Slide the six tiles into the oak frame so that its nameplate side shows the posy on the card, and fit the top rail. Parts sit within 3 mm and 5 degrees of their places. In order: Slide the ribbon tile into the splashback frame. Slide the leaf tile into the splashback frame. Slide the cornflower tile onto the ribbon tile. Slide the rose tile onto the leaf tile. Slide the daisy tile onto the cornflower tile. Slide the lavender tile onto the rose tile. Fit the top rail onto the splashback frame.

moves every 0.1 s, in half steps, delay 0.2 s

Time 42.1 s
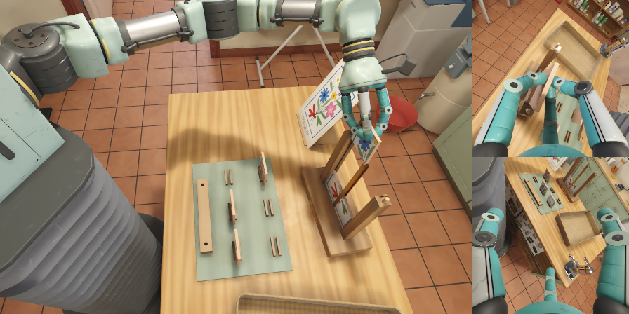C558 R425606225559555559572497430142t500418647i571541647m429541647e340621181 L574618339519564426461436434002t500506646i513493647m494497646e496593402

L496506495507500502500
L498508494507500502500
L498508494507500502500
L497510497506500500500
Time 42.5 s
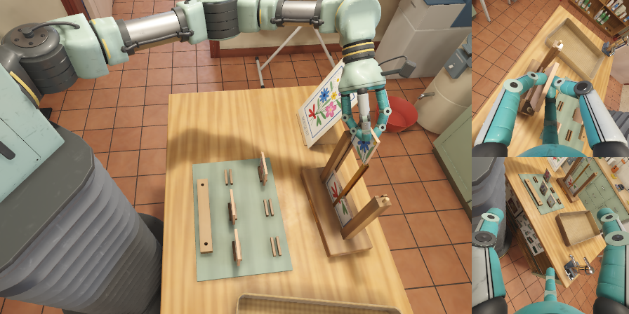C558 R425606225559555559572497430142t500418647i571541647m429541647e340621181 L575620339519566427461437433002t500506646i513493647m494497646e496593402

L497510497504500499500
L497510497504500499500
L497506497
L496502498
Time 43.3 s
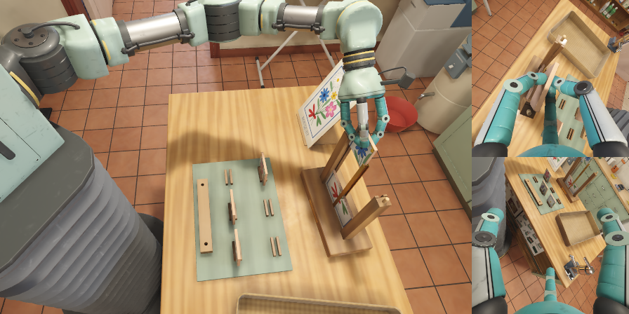C558 R425606225559555559572497430142t500418647i571541647m429541647e340621181 L575623338518570431461440430002t500506646i513493647m494497646e497593400

L497514500509492495500t500490495i484508492m512507493
L496524498515488493500t500492496i487507493m509505494
L493528498521488490500t500494497i489506494m507504495
L493532498525486489500t500495497i490506495m506503496
L493536495529488488500t500495498i491505496m506503497
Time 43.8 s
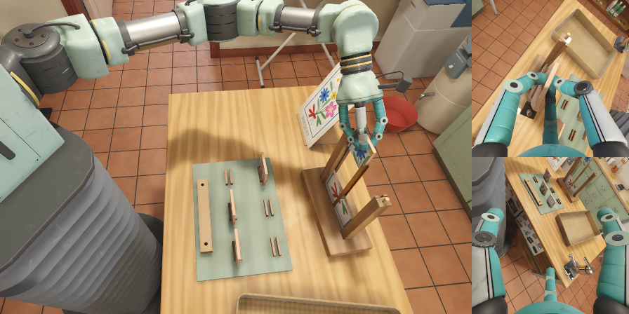C558 R425606225559555559572497430142t500418647i571541647m429541647e340621181 L575626338523572435463444426003t500506646i513493647m494497646e496594402

L495538497534488490500t500496498m505503498
L496540495538490492500i491504496
L496542495540492492500i492504496m504502498
L495546494542494494500t500497498e522488461
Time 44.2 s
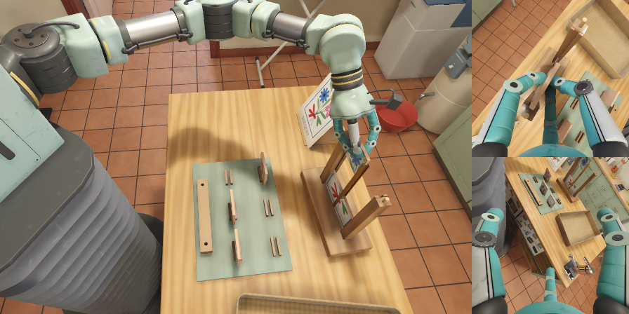C558 R425606225559555559572497430142t500418647i571541647m429541647e340621181 L574633338532581450466461415004t500507646i514493648m493496646e495594404

L495548494543496495500e524488454
L495550494543496495500
L496552495542496494500
L496550495537496495500m504501498
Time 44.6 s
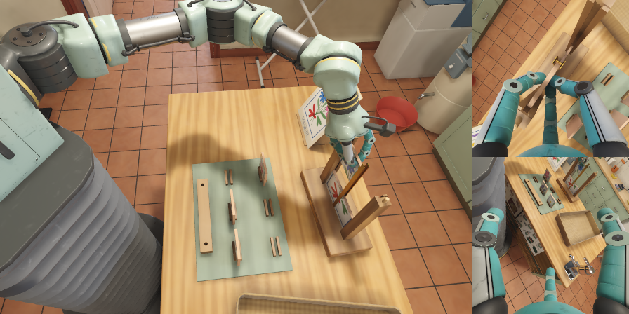C558 R425606225559555559572497430142t500418647i571541647m429541647e339621181 L574642337537589474468486406005t500507646i514492648m493497646e498592398

L496544495531498497500
L496538498524500498500
L497528500517500499500i492505496
L496518501510500499500
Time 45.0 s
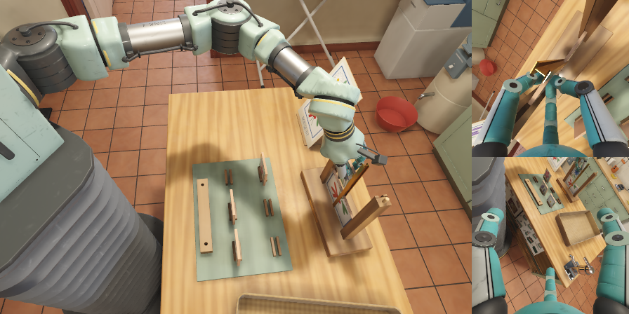C558 R425606225559555559572497430142t500418647i571541647m429541647e340621181 L574652337540592496470509405005t500507646i514491648m493497646e502592390

L497508503
hold
hold
hold
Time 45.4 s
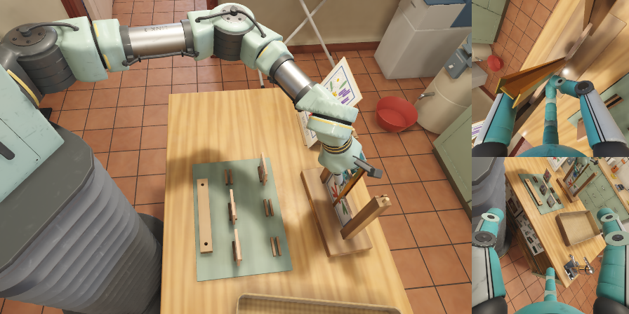C558 R425606225559555559572497430142t500418647i571541647m429541647e339621181 L574656337541591504470517406005t500507646i514491648m493497646e503593387

L497498500t500498499i494505496m502500498
L497496500t500505500i498502497m497497500
L497494500t500512500i503499498m490493500
L497488500t500514501i505498499m489493501
L497480500m490494501
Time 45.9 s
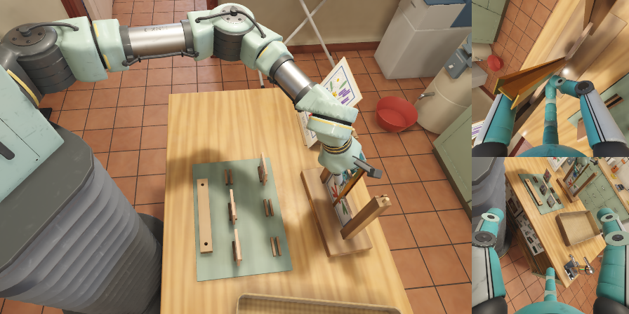C558 R425606225559555559572497430142t500418647i571541647m429541647e339621181 L574656337540591504470517406008t500510646i515491648m492496646e503593387

L497470503i503499500m495497501
L497460503
L494450502
L477440506494502502500
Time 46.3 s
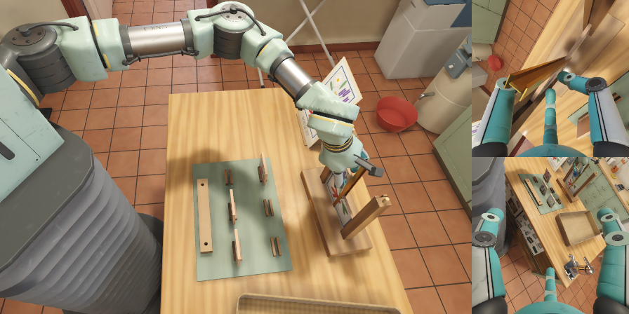C558 R425606225559555559572497430142t500418647i571541647m429541647e339621181 L574654337540591504470517406027t500522647i519489647m481490647e503592387

L455436514485504504500
L425444526474508509500
L407464536466510513500
L404492544462510514500
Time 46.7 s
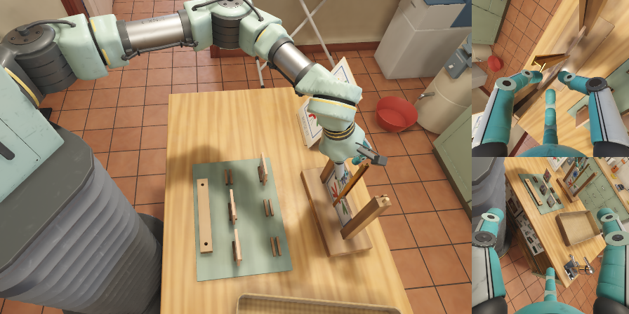C558 R425606225559555559572498430142t500418647i571541647m429541647e340621181 L571644338540592500469513406028t500522647i519489647m481489647e501587392

L412516545460510515500
L422536544460512515500
L431546542458512515500
L434554540458512515500
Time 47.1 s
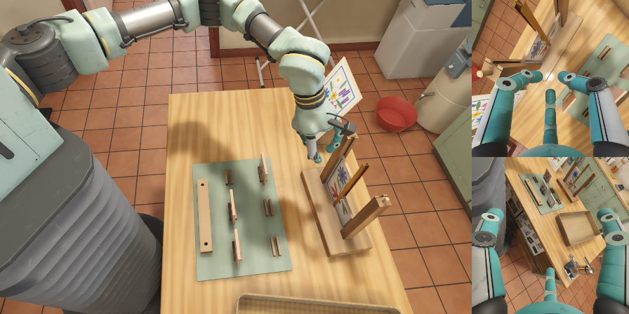C558 R425606225559555559572497430142t500418647i571541647m429541647e339621181 L554641344532592478463490407028t500522647i519489647m481489647e490589412

L437558540458512515500
L436566538459512513500
L436570538459512513500
L437574537463510512500
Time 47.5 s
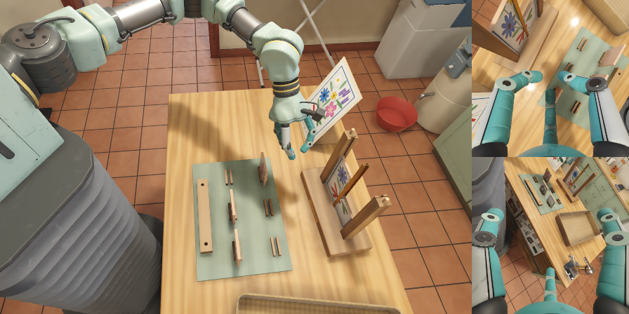C558 R425606225559555559572497430142t500418647i571541647m429541647e340621181 L540652351520584450458461418028t500522647i519489647m481489647e475594428

L442572533469508510500
L455562524478504508500
L469546516487502506500
L482524507
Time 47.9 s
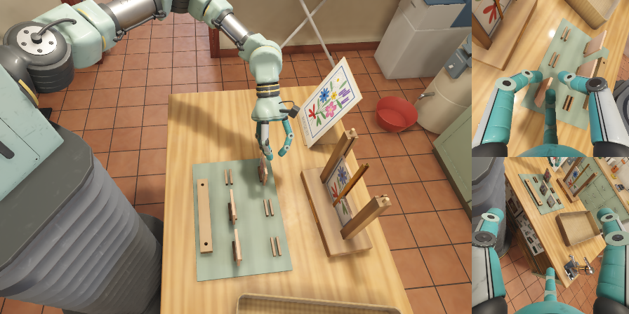C558 R425606225559555559572497430142t500418647i571541647m429541647e340621181 L529665357510572432457441431028t500522647i519489647m481489647e469595433

L491510502
hold
hold
hold
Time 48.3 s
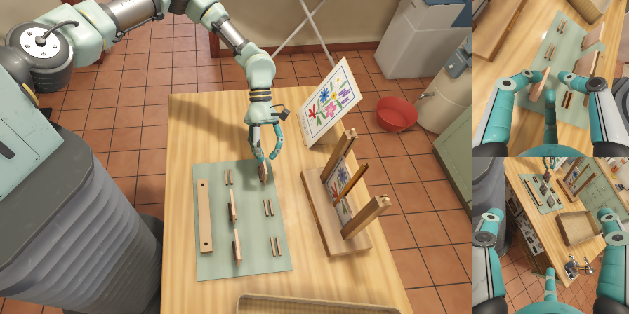C558 R425606225559555559572497430142t500418647i571541647m429541647e340621181 L527670358509570429458438434028t500522647i519489647m481489647e468596433

hold
hold
L497496497
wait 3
L498516501t500495500i496502500m504502500
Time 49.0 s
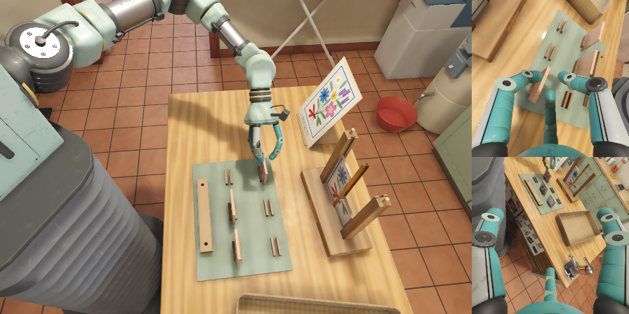C558 R425606225559555559572497430142t500418647i571541647m429541647e340621181 L526670358509570429458438434028t500522647i519489647m481489647e469596433

L497536503t500494500i495503500m505502500
L496550501t500494500m505503500
L498548501500500500500t500494500i495503500m505503500
L497536500t500494500i495503500m505503500
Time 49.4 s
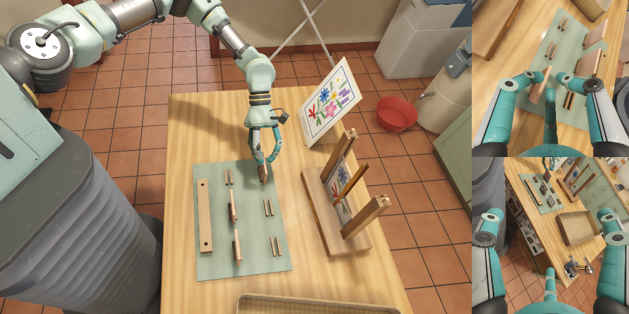C558 R425606225559555559572497430142t500418647i571541647m429541647e340621181 L526674358508570429458438434020t500517647i516491647m484491647e469597432

L498522501t500494500i495503500m505503500
L497510500t500494500i499500500m505503500
L497504500t500493499m505503499
Lt500493499i499500499m505503500
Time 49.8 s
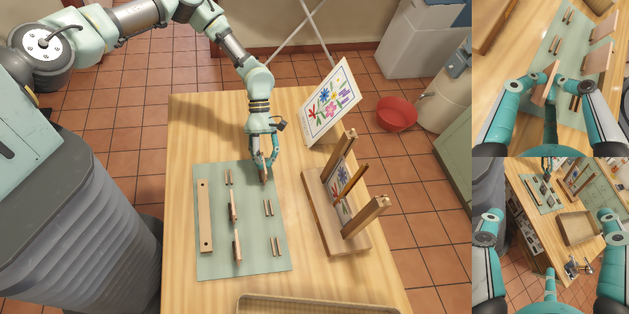C558 R425606225559555559572497430142t500418647i571541647m429541647e340621181 L526681358508570429458438434009t500511648i513493648m490494647e471600431

Lt500497498i496502498m502501499
Lt500493496i489506495m508504495
Lt500488493i482510490m514508490
Lt500484490i478512486m519511486
L498496501t500485491m518510487
hold
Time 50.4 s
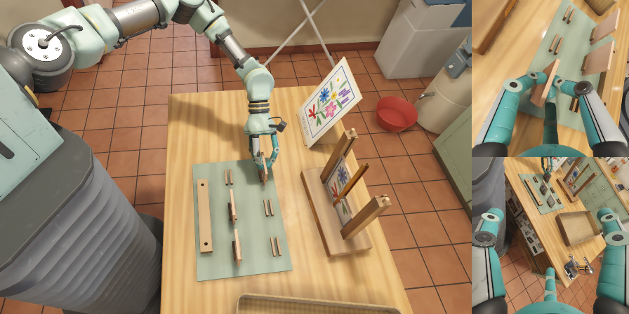C558 R425606225559555559572497430142t500418647i571541647m429541647e340621181 L526681358508570429458438434004t500507647i513493647m494497646e472600430

L498494501
L497490500
L497484500
L497474500
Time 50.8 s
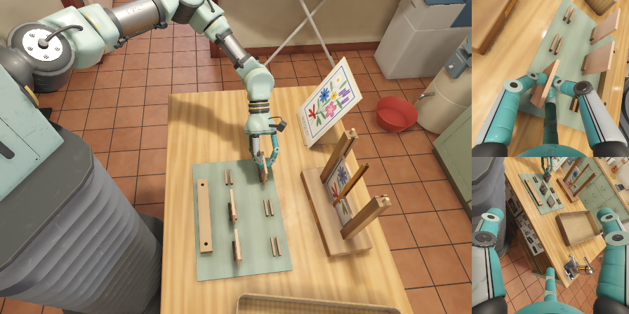C558 R425606225559555559572497430142t500418647i571541647m429541647e340621181 L526681358508570429458438434002t500506646i513493647m494497646e471600430

L499462498
L508446491
L521432482
L537418469
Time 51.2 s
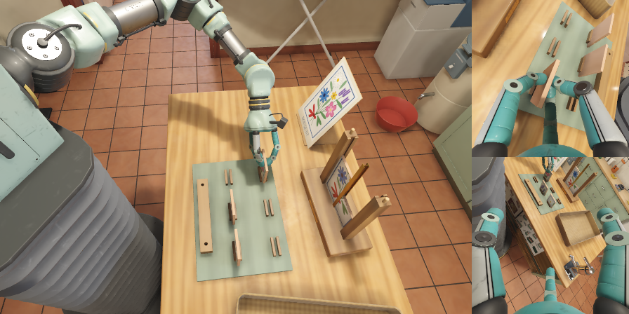C558 R425606225559555559572497430142t500418647i571541647m429541647e340621181 L526677358508570429458438434002t500506646i512493647m494497646e471599431

L546408459
L554402452
L558400451e538492468
L560402450500498500500e548486460
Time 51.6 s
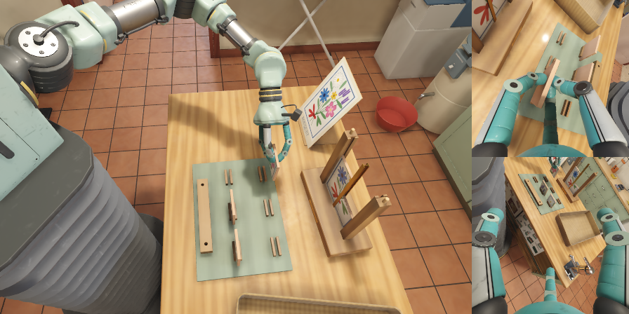C558 R425606225559555559572497430142t500418647i571541647m429541647e340621181 L533662352508570429458438434002t500506646i512493647m494497646e472597431

L561402449499496498500e551484455
L562404446499496498500e551488449
L563406445499496498500
L565408440500494500500
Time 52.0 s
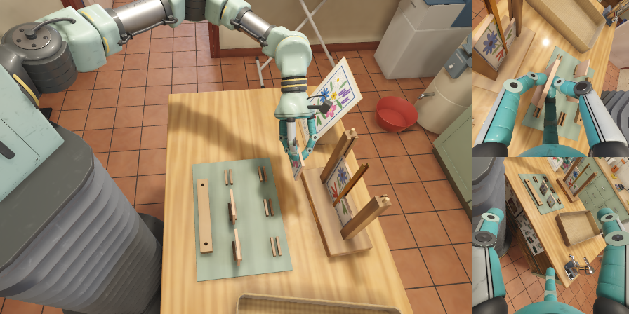C558 R425606225559555559572497430142t500418647i571541647m429541647e340621181 L545645343509570429459438434002t500506646i512493647m494497646e480595424

L568414441
L569416439502496499500
L572420440500496497500
L570428444
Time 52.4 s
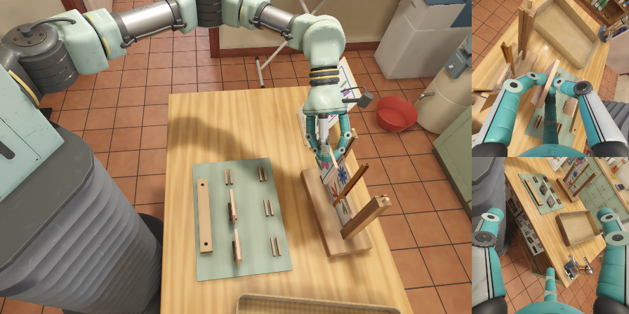C558 R425606225559555559572497430142t500418647i571541647m429541647e340621181 L558629332511570429461437433002t500506646i512493647m494497646e489592413

L564436452
L550450463
L536462475
L518478487
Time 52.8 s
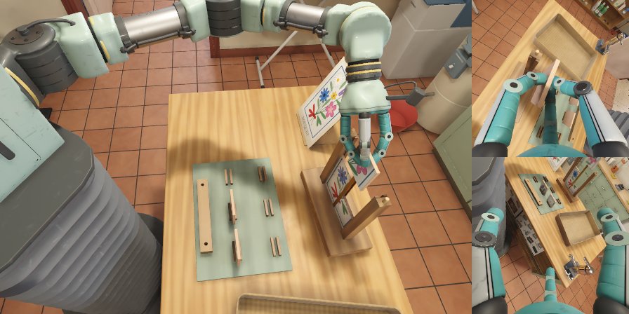C558 R425606225559555559572497430142t500418647i571541647m429541647e340621181 L571617322512570429461438432002t500506646i512493647m494497646e499586397

hold
hold
hold
hold
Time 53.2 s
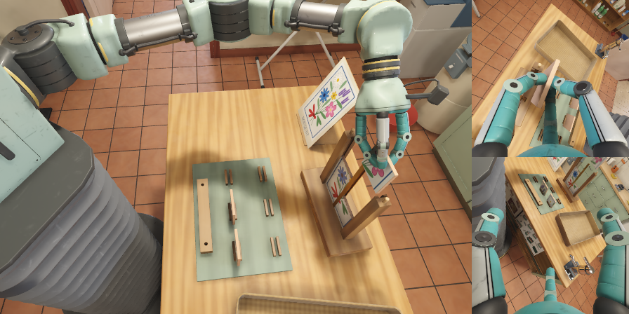C558 R425606225559555559572497430142t500418647i571541647m429541647e340621181 L574613320513570429461438432002t500506646i512493647m494497646e502583388

hold
L497500503
hold
hold
hold
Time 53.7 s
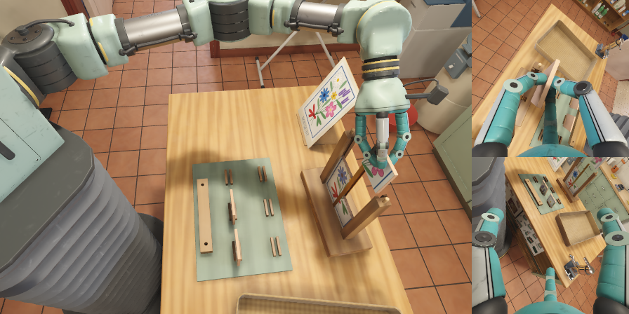C558 R425606225559555559572497430142t500418647i571541647m429541647e340621181 L574614320513570429461438432002t500506646i512493647m494497646e502583389

L498496501
L501500502496500498500
L504504502492498494500
L505506503491496492500
L507506505491496492500
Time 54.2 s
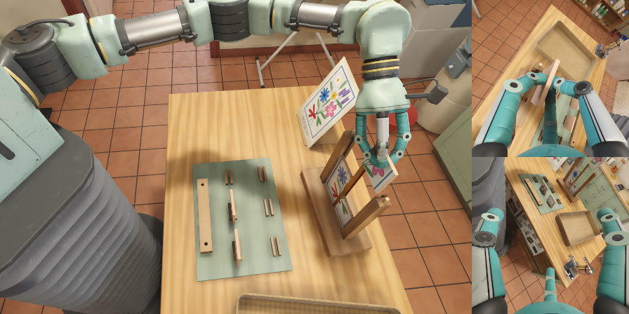C558 R425606225559555559572497430142t500418647i571541647m429541647e340621181 L575614320514568428461437433002t500506646i512493647m494497646e502585389

L506504508493498495500
L506506508493500498500
L507506505496500498500
L504508502
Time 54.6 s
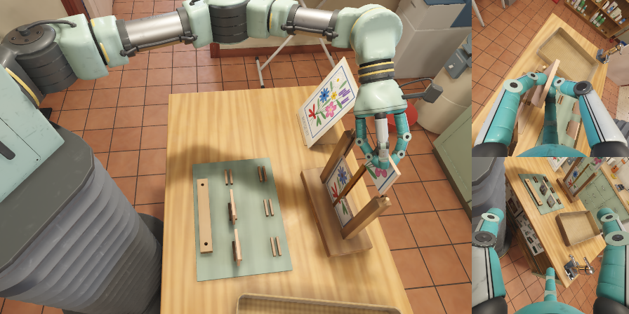C558 R425606225559555559572497430142t500418647i571541647m429541647e340621181 L577615321517564425459436435002t500506646i512493647m494497646e501587391

L500506500499500498500
L498508501
L495508504
L495506507
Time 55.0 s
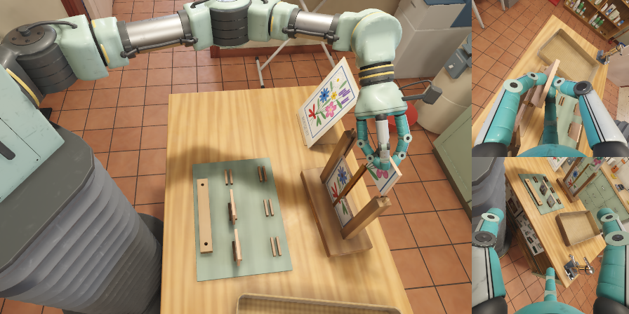C558 R425606225559555559572497430142t500418647i571541647m429541647e340621181 L578617321518563424459435436002t500506646i512493647m494497646e502588390

L495504507
L497504503504500502500
L497506497507500502500
L498506494508500501500
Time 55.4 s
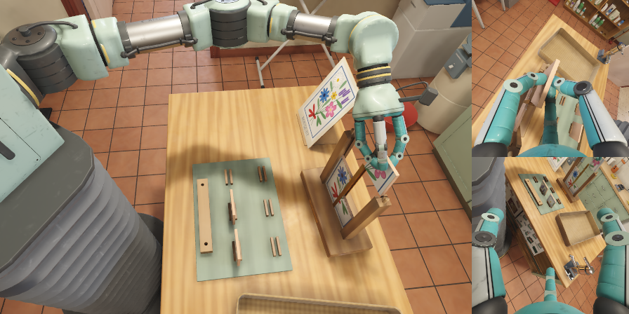C558 R425606225559555559572497430142t500418647i571541647m429541647e340621181 L578619322518563424459435436002t500506646i512493647m494497646e501589391

L498508494508500501500
L497508497
L497508497506500500500
L497510497
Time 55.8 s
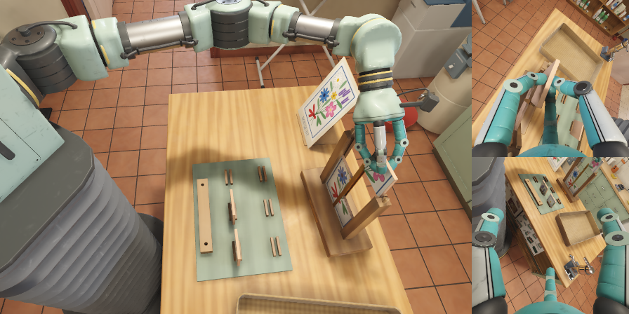C558 R425606225559555559572497430142t500418647i571541647m429541647e340621181 L578621321517567428460438433002t500506646i512493647m494497646e502589389

L497508497503500500500
hold
L496500501
L496498501
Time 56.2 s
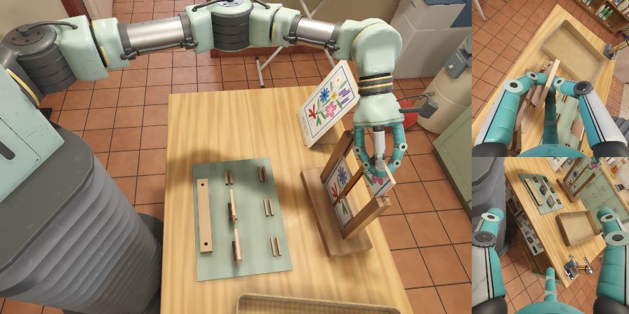C558 R425606225559555559572497430142t500418647i571541647m429541647e340621181 L578623320517568429460439432002t500506646i512493647m494497646e502589388

Li480513487
hold
L497498500502498499500t500487493i482512489m515509490
L497506500506496498500t500490494i485510491m512507492
L494516500510492494500t500492496i488508493m509505494
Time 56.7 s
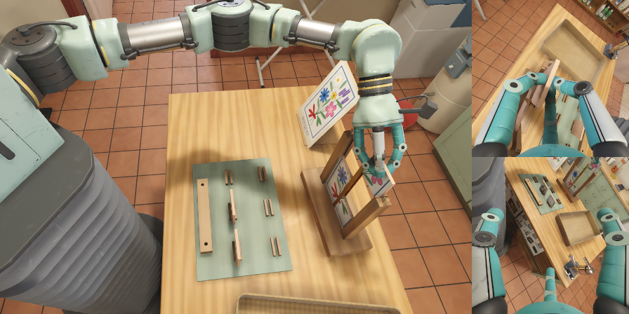C558 R425606225559555559572497430142t500418647i571541647m429541647e340621181 L578623320517568429460439432002t500506646i513493647m494497646e502589388

L494524500516488492500t500493496i489507494m507504495
L493528498519486489500t500494497i491506495m506503496
L495532497525484489500t500495498i492506496m506503497
L495536497531484490500m505503498
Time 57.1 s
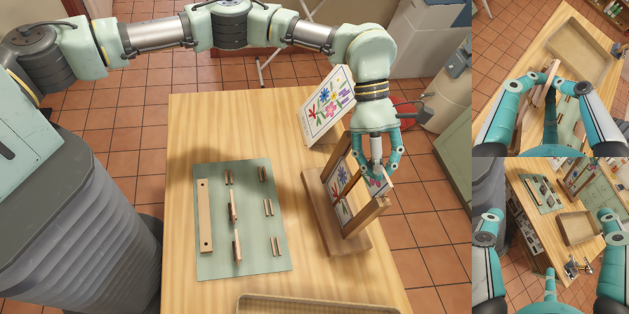C558 R425606225559555559572497430142t500418647i571541647m429541647e340621181 L578626320522572434461444427003t500506646i513493647m494497646e502589390

L495538494536488490500t500496498i492505496m505502498
L495540494539490491500i492505496m504502498
L496542495540492492500i492504496
L496546495543492492500t500497498
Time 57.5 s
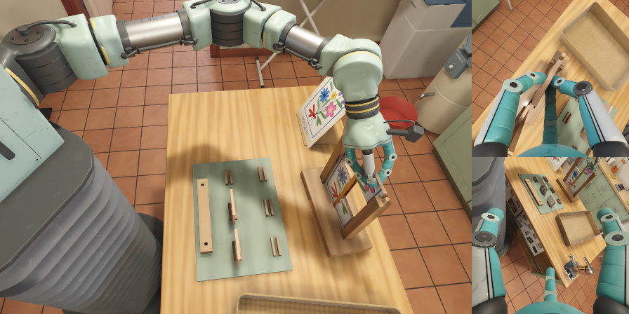C558 R425606225559555559572497430142t500418647i571541647m429541647e340621181 L578634320532581450466461415004t500507647i514493648m493496646e501588391

L496548495545494494500
L496550495545496494500
L496552495540496495500
L497550497537498495500
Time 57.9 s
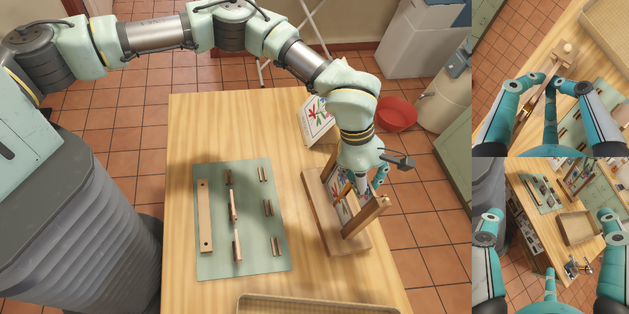C558 R425606225559555559572497430142t500418647i571541647m429541647e340621181 L577644319538590478469490406005t500507646i514492648m493497646e504585380

L496544498531498497500m504501498
L497536500524500498500i493505496
L497526500516498497500
L498518501510500499500
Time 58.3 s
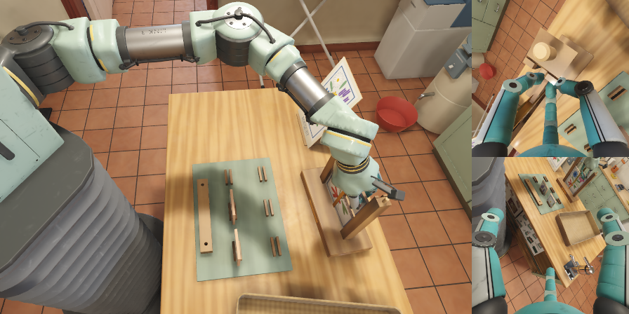C558 R425606225559555559572497430142t500418647i571541647m429541647e340621181 L577652319540591497470510405005t500507646i514491648m493497646e506586372

L497508503
hold
hold
hold
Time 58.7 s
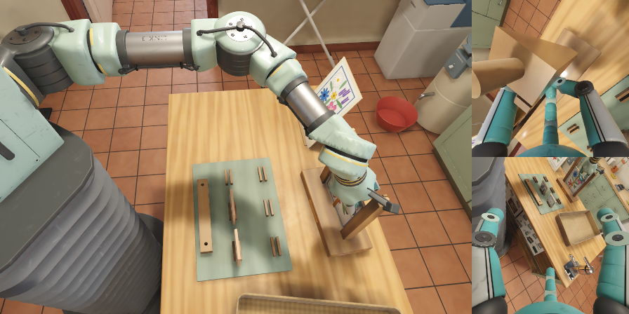C558 R425606225559555559572497430142t500418647i571541647m429541647e340621181 L577656319540591504470517406005t500507646i514491648m493497646e507587368

Lt500498499i494505497m502500499
L498496501t500506500i499502498m496496500
L498494501t500513500i503499498m490493500
L498490501t500514501i505498499m489493501
L496480501t500510500i505498499m491494501
L497472503t500504500
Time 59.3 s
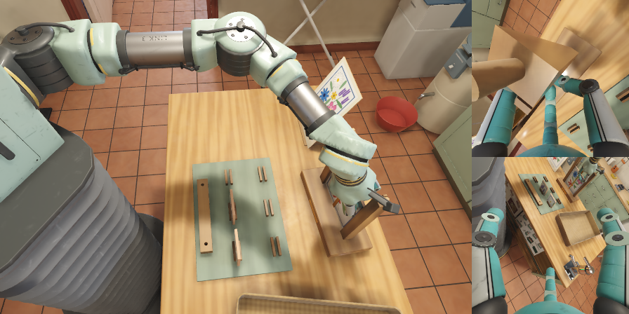C558 R425606225559555559572497430142t500418647i571541647m429541647e340621181 L577656319540591504470518406016t500515646i516490647m488493646e507587368

L497460503i501500500
L494454500497500500500m499500500
L465464490493502501500
L432480478485504504500e495484535
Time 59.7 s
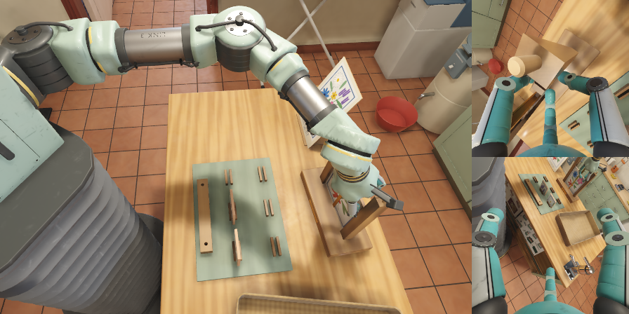C558 R425606225559555559572497430142t500418647i571541647m429541647e340621181 L577651319541591504470518406028t500522646i520489646m481489647e507584368

L402498470476506509500e489494559
L388510466468508511500
L384518464462510514500
L386522467460512515500
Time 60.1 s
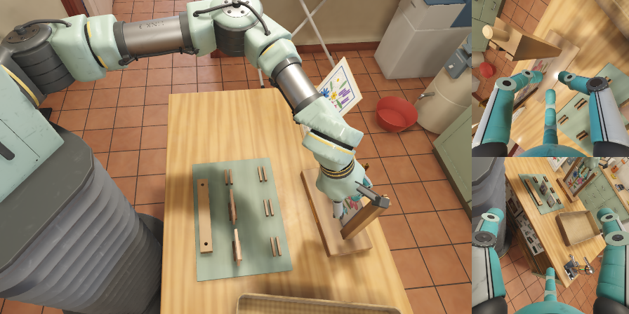C558 R425606225559555559572497430142t500418647i571541647m429541647e339621181 L565648314538592494467507406028t500522646i519489647m481489647e505581375

L393526472459512516500
L397530480456512516500
L399538483456512516500
L399542485456512516500
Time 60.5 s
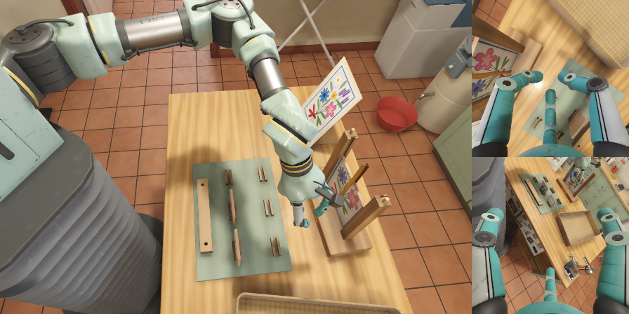C558 R425606225559555559572497430142t500418647i571541647m429541647e340621181 L545653308529591469461481410028t500522646i519489647m481489647e502586389

L395548481458512515500
L391548479458512515500
L393548475463512512500
L403546474469510510500
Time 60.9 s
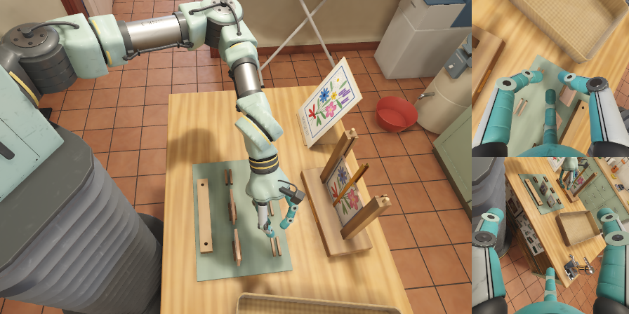C558 R425606225559555559572497430142t500418647i571541647m429541647e340621181 L526660303517581444458455421028t500522646i519489647m481489647e496597401

L425540479480506507500
L446532485487504506500
L471518493
L486508499
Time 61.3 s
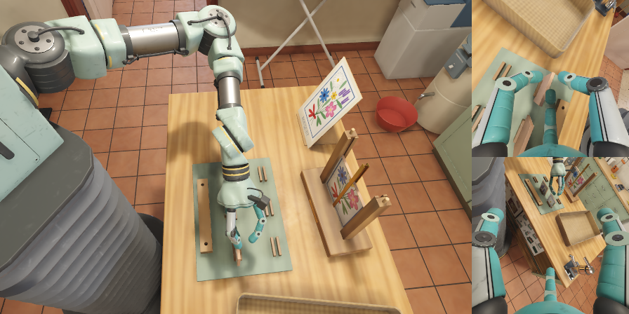C558 R425606225559555559572497430142t500418647i571541647m429541647e340621181 L510668299510571430457439433028t500522646i519489647m481489647e492606407

hold
hold
L498498501
hold
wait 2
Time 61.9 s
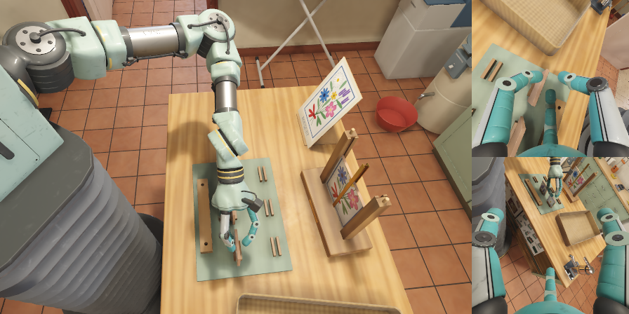C558 R425606225559555559572497430142t500418647i571541647m429541647e340621181 L507670298508570429457438434028t500522646i519489647m481489647e491609407

L500498500
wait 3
L498516501t500496500i496502500m504502500
L497534503498500501500t500495500m505502500
L497548503t500495500i496502500m505502500e501520489
L497548503t500495500i495502500m505503500e503518487
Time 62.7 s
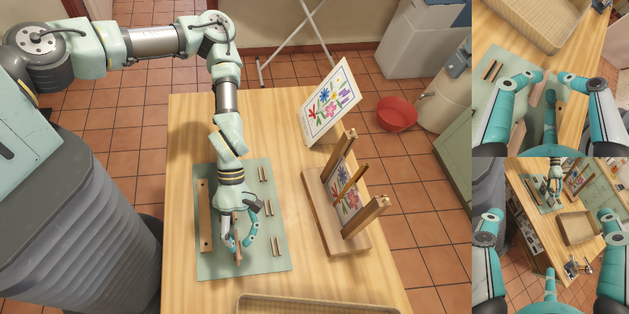C558 R425606225559555559572497430142t500418647i571541647m429541647e340621181 L507672298508570429457438434025t500520647i518490647m482490647e491609406

L497536503t500495500i496502500m505503500
L497524503t500495500i495503500m505503500
L498510501t500495500i495503500m505503500
L498504501t500495500i499500500m505503500
